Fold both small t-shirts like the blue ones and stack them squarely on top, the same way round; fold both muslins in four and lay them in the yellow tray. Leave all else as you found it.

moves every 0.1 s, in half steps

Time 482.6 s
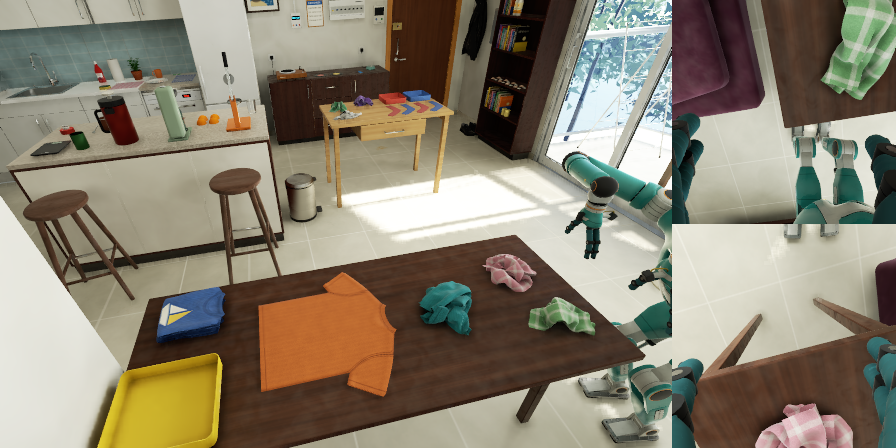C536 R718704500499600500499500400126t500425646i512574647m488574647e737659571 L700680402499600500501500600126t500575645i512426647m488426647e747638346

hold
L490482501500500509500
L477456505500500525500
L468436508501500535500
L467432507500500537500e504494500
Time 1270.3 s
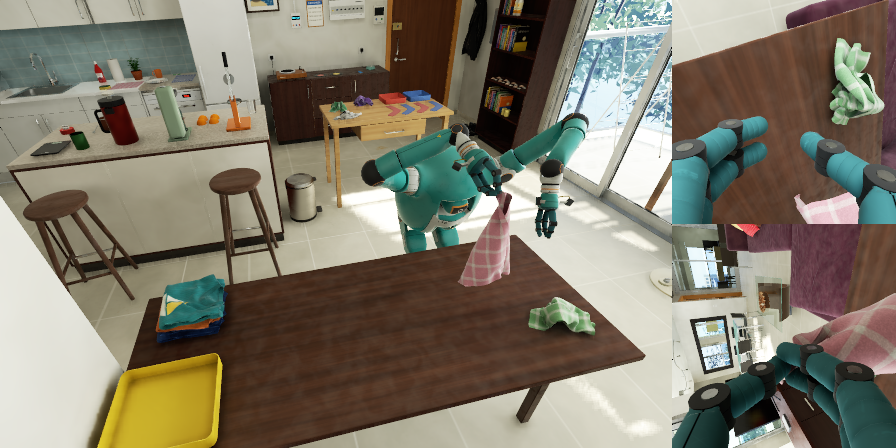C536 R614628472533542416484591539000t500497644i512502646m488508646e528637523 L684694502493587451488450414026t500522645i512479647m488479647e733624587

hold
hold
hold
hold
hold
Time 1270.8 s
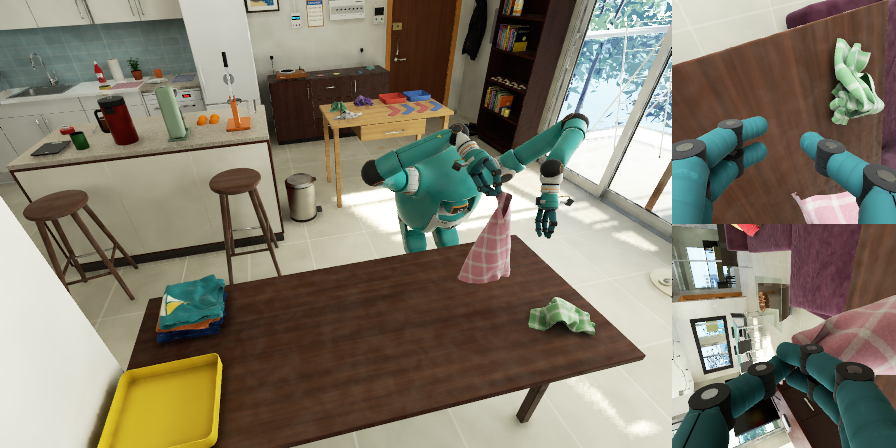C536 R614628472533542416484591539000t500497644i512502646m488508646e528637523 L684694502493587451488450414026t500522645i512479647m488479647e733624587

hold
hold
hold
hold
hold
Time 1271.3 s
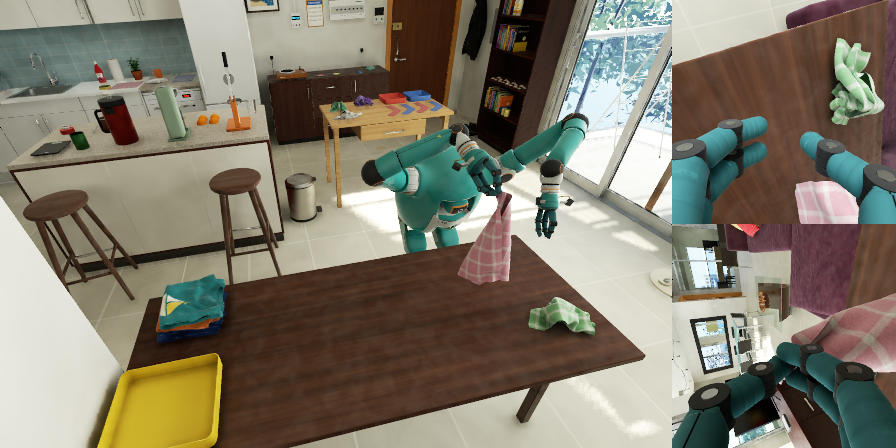C536 R614628472533542416484591539000t500497644i512502646m488508646e528637523 L684694502493587451488450414026t500522645i512479647m488479647e733624587

hold
hold
hold
hold
hold
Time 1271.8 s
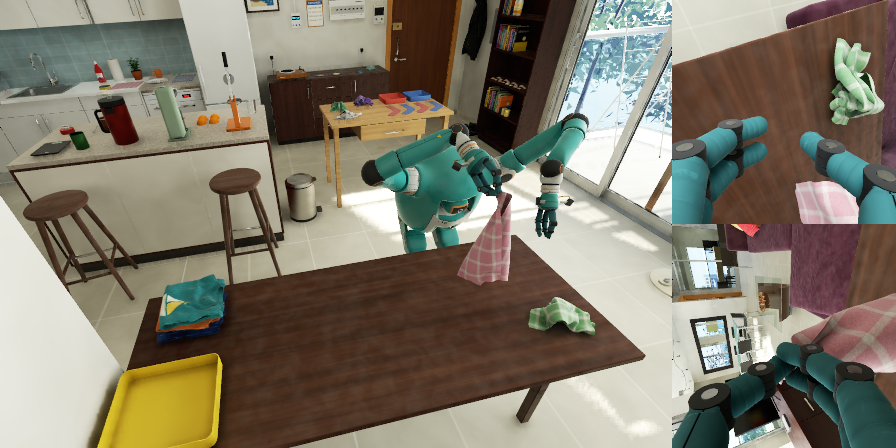C536 R614628472533542416484591539000t500497644i512502646m488508646e528637523 L684694502493587451488450414026t500522645i512479647m488479647e733624587

hold
hold
hold
hold
hold
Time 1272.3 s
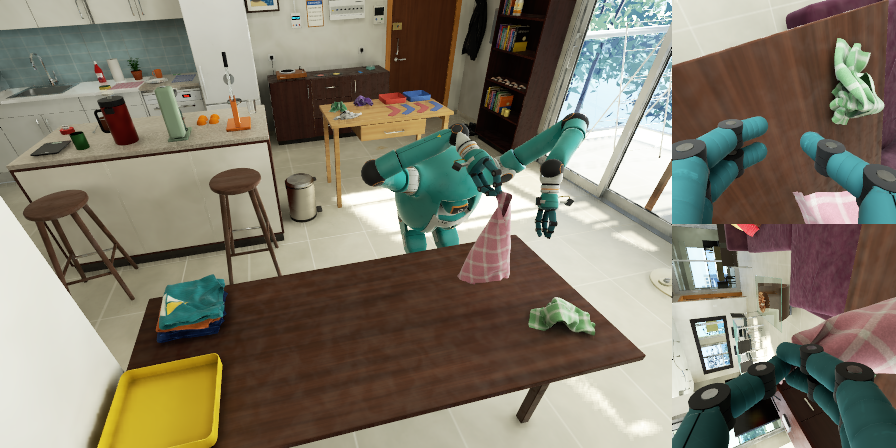C536 R614628472533542416484591539000t500497644i512502646m488508646e528637523 L684694502493587451488450414026t500522645i512479647m488479647e733624587

hold
hold
hold
hold
hold
